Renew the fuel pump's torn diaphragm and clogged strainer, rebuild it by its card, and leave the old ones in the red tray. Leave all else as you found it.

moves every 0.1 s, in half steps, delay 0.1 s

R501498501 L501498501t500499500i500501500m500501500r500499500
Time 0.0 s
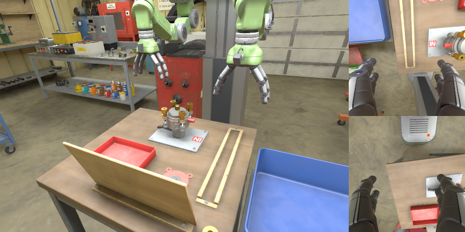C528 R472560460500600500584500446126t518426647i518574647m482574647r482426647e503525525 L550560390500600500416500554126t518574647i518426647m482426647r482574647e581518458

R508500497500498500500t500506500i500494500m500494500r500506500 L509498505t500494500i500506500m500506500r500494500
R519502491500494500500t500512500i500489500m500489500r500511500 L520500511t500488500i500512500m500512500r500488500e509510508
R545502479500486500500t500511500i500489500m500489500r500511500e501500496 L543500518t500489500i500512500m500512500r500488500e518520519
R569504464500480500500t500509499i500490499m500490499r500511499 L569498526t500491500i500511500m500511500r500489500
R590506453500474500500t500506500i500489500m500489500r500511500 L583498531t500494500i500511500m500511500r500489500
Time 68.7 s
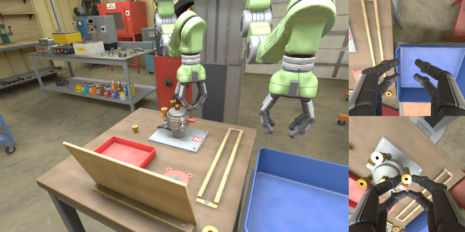C528 R513575406500600501595500532016t519484646i518516646m482506643r482494642e498533479 L566569353500600500589500455032t518524646i518476646m482476646r482524646e576534425

R512498517499384499500t500518493m500487494r500513494
R509498517500384500500
R506498520500386500500
R502498521500386500500
R498498520500384500500
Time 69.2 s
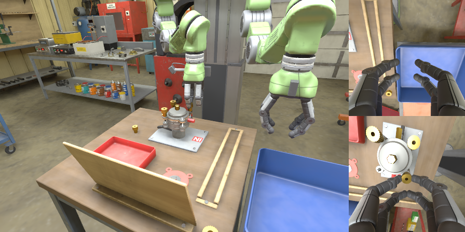C528 R516575410500600500504500600015t519484646i518516646m482505643r482494642e497527484 L566569353500600500589500455032t518524646i518476646m482476646r482524646e576534425

R495498520500384500500t500516493i500478490m500488494r500512494e496490519
R491498519499386499500t500515494i500479491m500489495r500511495e495500517
R488498516500386500500i500480491m500490495r500510495e495504514
R485498513500386500500t499514494e495504509
R483500509500384500500i500481492m500491496r500509496e496504507
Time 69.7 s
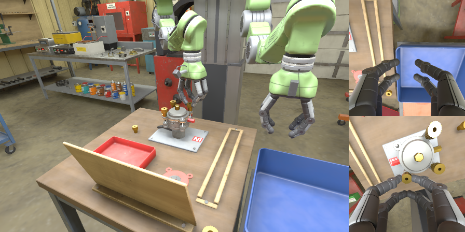C528 R514575415500600500414500550016t519484646i518516646m482505643r482494643e496527488 L566569353500600500589500455032t518524646i518476646m482476646r482524646e576534425

R482500505500384500500t500513495e496500504
R482498502500384500500i500482492m500492496r500508496e497498500
R483498498500384500500e497494497
R486500495499392501500e497482497 Le499502499
R491500497499432501500e499480499 Le500504497
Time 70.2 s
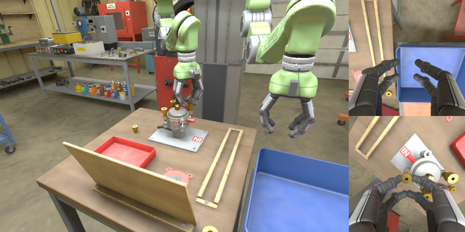C528 R509575414500600500415500447016t519484646i518516646m482506643r482494643e495525489 L566569353500600500589500455032t518524646i518476646m482476646r482524646e576534425

R497498500500476500500t500512496i500483493m500493497r500507497
hold
hold
R500500503500504500500t500508497i500487495m500495498r500505498
R502500504500516500500t500503499i500496499m500498499r500502499e500512500
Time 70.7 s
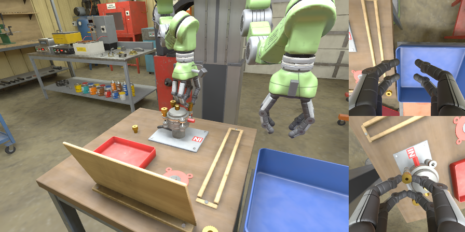C528 R509575414500600500427500431016t519484647i518516646m482506643r482494643e495524489 L566569353500600500589500455032t518524646i518476646m482476646r482524646e576534425

R507500507499554501500t500499500i500501500m500501500r500499500
R513500509500594500500t500499500i500501500m500501500r500499500
R516498507500614500500t500498500i500502500m500502500r500498500
R519498504500618500500t500498500i500502500m500502500r500498500
R518500501500616500500t500497500i500503500m500503500r500497500
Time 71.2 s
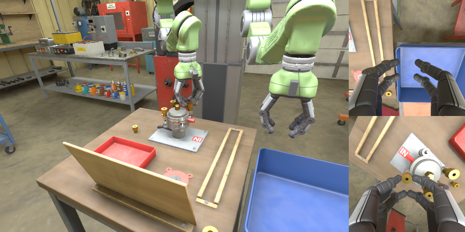C528 R511575415500600500401500486021t519482647i518519647m482508643r482492643e495528489 L566569353500600500589500455032t518524646i518476646m482476646r482524646e576534425

R517500497500616500500t500498500i500502500m500506501r500495501
R514498491500618500500i500500499m500508502r500492502
R512498490500618500500i500499500m500508503r500492503
R508500488500616500500m500506502r500493502
R505500486500616500500m500504501e505506483
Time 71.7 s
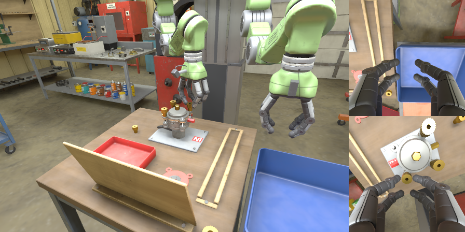C528 R515575413500600500443500582025t519479647i518520646m482516645r482484645e497534485 L566569353500600500589500455032t518524646i518476646m482476646r482524646e576534425

R501498484499616499500e504496484
R498498485500616500500m500502500e501496484
R494500486500618500500e501500484
R490498488500616500500e500500486
R487498491500616500500e498500490
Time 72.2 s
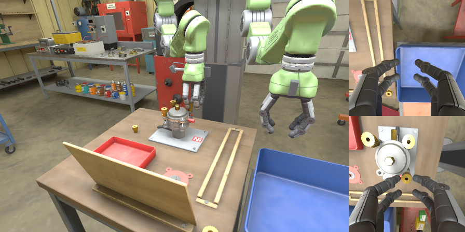C528 R515575408500600500557500582025t519479647i518520647m482520646r482480646e498534479 L566569353500600500589500455032t518524646i518476646m482476646r482524646e576534425

R484498493500618500500r500499500e497500492
R481498496500616500500e496502496
R483498501500608500500e496502499
R490500502499568501500e497500500
R496500502499524501500e500500500
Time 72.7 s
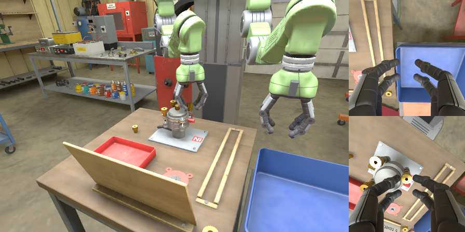C528 R512575406500600500600500499025t519479647i518520647m482520646r482480646e497535478 L566569353500600500589500455032t518524646i518476646m482476646r482524646e576534425

hold
hold
R500498503500496500500t500506499i500495500m500496500r500504500
R500498503500492500500
R502498504500488500500t500505500i500495500
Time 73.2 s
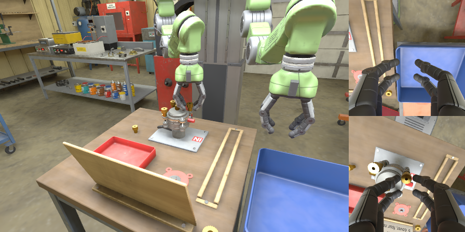C528 R511575406500600500599500489023t519480647i518519647m482520646r482480646e497535479 L566569353500600500589500455032t518524646i518476646m482476646r482524646e576534425

R503498503499480499500t500501500i500499500m500499501
R510500504500444500500t500507497i500490496m500492497r500508497
R514500505500406500500t500514494i500481492m500483493r500516494
R516498509500388500500t500518492i500475488m500478489r500521490
R515498514500384500500m500484492
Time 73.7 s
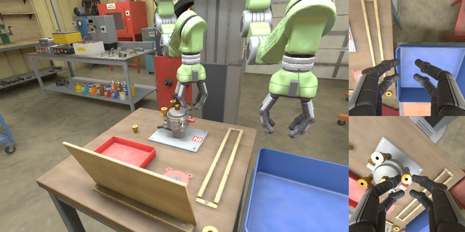C528 R513575406500600500595500532017t519483647i518516646m482510644r482490644e498533479 L566569353500600500589500455032t518524646i518476646m482476646r482524646e576534425

R512498517500384500500t499519492i500475488m500488494r500513494
R509498517500384500500i500475489
R506498520500384500500
R502498521500386500500
R499498521500386500500t500517493i500477490m500490496r500510496
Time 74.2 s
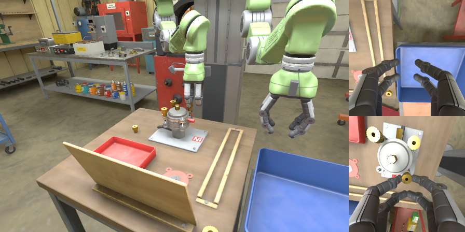C528 R516575410500600500515500599016t518484646i518516646m482505642r482494642e497528483 L566569353500600500589500455032t518524646i518476646m482476646r482524646e576534425

R495498520500384500500t500516493i500478490m500491496r500508496e495492517
R491498519500384500500t500515494i500480492m500492497r500507497e495502514
R488498516500384500500t500514494i500481492m500494497r500506497e495504512
R486498512500386500500t500513495i500482493m500495498r500505498e495504509
R483498509500384500500i500483493e496504507
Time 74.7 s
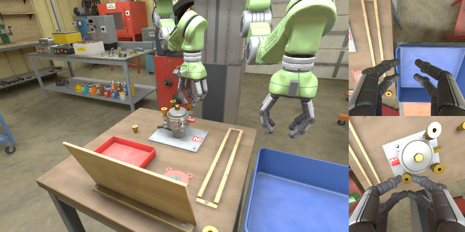C528 R514575414500600500419500559016t518484647i518516646m482506642r482494643e496527488 L566569353500600500589500455032t518524646i518476646m482476646r482524646e576534425

R483500506500384500500t500512495m500496498r500504498e496498504
R482500502500384500500i500484494e497498500
R483500498500386500500t500511496m500497499r500503499e497496497
R486498495500392500500e497484497
R491498497500432500500
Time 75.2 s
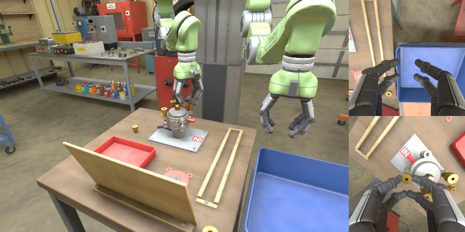C528 R510575415500600500410500456016t518484647i518516647m482506643r482494643e495526489 L566569353500600500589500455032t518524646i518476646m482476646r482524646e576534425

hold
R500500503500496500500t500510496i499486495m500498499r500502499
Ri499486495r500501499
Rt500509497i499487496m500499500
Rt500507498i499490497r500501500
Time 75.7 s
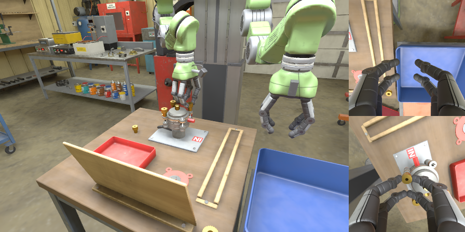C528 R509575414500600500428500431016t518484647i518517647m482506643r482493643e495524489 L566569353500600500589500455032t518524646i518476646m482476646r482524646e576534425

R500500503500504500500t500502499i500496499m500499500r500501500
R502500504500516500500t500499500i500500499m500500499r500500501
R507500507500554500500t500499500i500501500m500501500r500499500
R513500509500594500500t500498500i500502500m500502500r500498500
R516498507500614500500t500498500i500502500m500503500r500497500
